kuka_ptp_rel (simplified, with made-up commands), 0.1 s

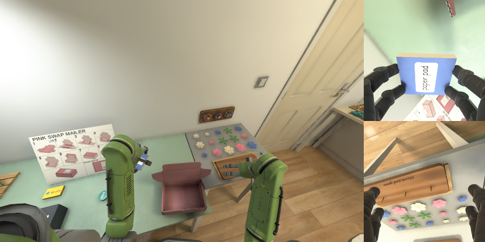R joints 17 -34 59 102 139 132 28, 444 -280 148, 41 0 -91, 0 100 0, 126, tips 18 -75 147, 18 74 147, -18 74 146, -18 -74 147. L joints 4 -29 62 110 100 163 81, 435 247 222, 41 13 -90, -88 32 -35, 75, tips 19 48 146, 18 -44 147, -18 -38 147, -18 41 146. Torso joints 712. Base. Camera 116 5 767, 75 5 -65, 6 -100 0

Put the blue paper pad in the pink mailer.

L: PTP_REL {A1 -1.27, A2 -4.88, A3 -0.67, A4 5.98, A5 0.79, A6 -0.62, A7 -2.23}
L: GRIP(59.6)
